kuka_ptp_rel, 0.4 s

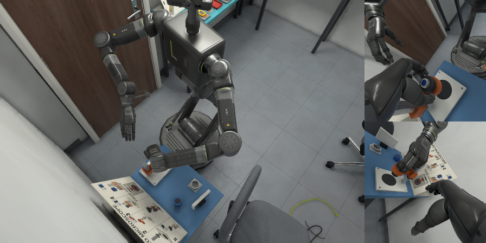R joints 77 28 -97 109 -148 37 -137, 450 67 987, 29 19 -94, 45 84 31, 96, tips 15 -12 123, 21 106 124, 4 106 125, -13 107 122, -28 104 102. L joints 68 57 -80 88 115 -73 -82, 427 258 950, 2 1 -100, 24 97 1, 52, tips 15 -13 124, 23 -80 125, 6 -80 126, -10 -41 66, -21 -39 59. Torso joints 383. Base. Camera 590 708 2126, -29 -40 -87, -78 62 -2

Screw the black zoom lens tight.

R: PTP_REL {A1 -0.03, A2 0.00, A3 -0.05, A4 -0.18, A5 0.06, A6 -0.19, A7 -0.08}
L: PTP_REL {A1 -0.44, A2 10.25, A3 -4.62, A4 16.68, A5 -19.09, A6 26.47, A7 47.37}
L: GRIP(51.4)
